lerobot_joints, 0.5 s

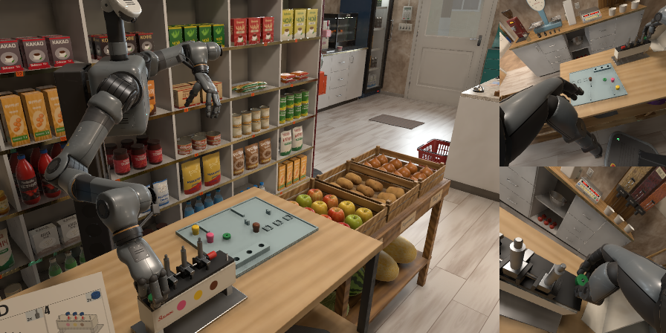R joints -35 37 52 96 41 -63 18, 167 -781 995, 1 1 -100, 49 -87 0, 19, tips 16 29 123, 25 65 124, 6 64 124, -13 42 57. L joints 79 64 -59 127 -81 64 -136, 320 -35 1220, -37 -11 -92, -69 69 19, 96, tips 17 13 122, 29 -106 123, 6 -107 125, -18 -107 121. Torso joints 783. Base. Camera 258 -1512 1616, 16 90 -40, 98 -17 0
{"right_j1.pos": -35.4, "right_j2.pos": 36.5, "right_j3.pos": 52.2, "right_j4.pos": 95.5, "right_j5.pos": 40.6, "right_j6.pos": -63.0, "right_j7.pos": 17.7, "right_grip.pos": 20, "right_thumb_x.pos": 16.0, "right_thumb_y.pos": 29.3, "right_thumb_z.pos": 123.0, "right_index_x.pos": 25.1, "right_index_y.pos": 64.7, "right_index_z.pos": 124.4, "right_middle_x.pos": 5.6, "right_middle_y.pos": 64.4, "right_middle_z.pos": 123.8, "right_ring_x.pos": -13.4, "right_ring_y.pos": 41.5, "right_ring_z.pos": 57.0, "left_j1.pos": 79.2, "left_j2.pos": 64.2, "left_j3.pos": -58.8, "left_j4.pos": 127.2, "left_j5.pos": -81.2, "left_j6.pos": 64.4, "left_j7.pos": -135.6, "left_grip.pos": 100, "left_thumb_x.pos": 16.9, "left_thumb_y.pos": 12.6, "left_thumb_z.pos": 122.0, "left_index_x.pos": 29.1, "left_index_y.pos": -106.0, "left_index_z.pos": 123.5, "left_middle_x.pos": 5.6, "left_middle_y.pos": -106.9, "left_middle_z.pos": 124.6, "left_ring_x.pos": -18.0, "left_ring_y.pos": -107.0, "left_ring_z.pos": 121.0, "t1.pos": 783.0, "forward.pos": 0.0, "left.pos": 0.0, "turn_left.pos": 0.0}

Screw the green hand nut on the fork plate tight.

{"right_j1.pos": -15.0, "right_j2.pos": 36.4, "right_j3.pos": 46.2, "right_j4.pos": 86.3, "right_j5.pos": 0.0, "right_j6.pos": -94.0, "right_j7.pos": 76.5, "right_grip.pos": 4, "right_thumb_x.pos": 18.8, "right_thumb_y.pos": 50.2, "right_thumb_z.pos": 115.7, "right_index_x.pos": 24.2, "right_index_y.pos": 54.4, "right_index_z.pos": 121.3, "right_middle_x.pos": 5.6, "right_middle_y.pos": 55.7, "right_middle_z.pos": 119.8, "right_ring_x.pos": -13.3, "right_ring_y.pos": 41.5, "right_ring_z.pos": 56.9, "left_j1.pos": 79.1, "left_j2.pos": 64.4, "left_j3.pos": -58.8, "left_j4.pos": 127.3, "left_j5.pos": -81.2, "left_j6.pos": 64.3, "left_j7.pos": -135.6, "left_grip.pos": 100, "left_thumb_x.pos": 16.8, "left_thumb_y.pos": 12.6, "left_thumb_z.pos": 122.0, "left_index_x.pos": 29.1, "left_index_y.pos": -106.0, "left_index_z.pos": 123.5, "left_middle_x.pos": 5.6, "left_middle_y.pos": -106.9, "left_middle_z.pos": 124.6, "left_ring_x.pos": -18.0, "left_ring_y.pos": -107.0, "left_ring_z.pos": 121.0, "t1.pos": 783.1, "forward.pos": 0.0, "left.pos": 0.0, "turn_left.pos": 0.0}
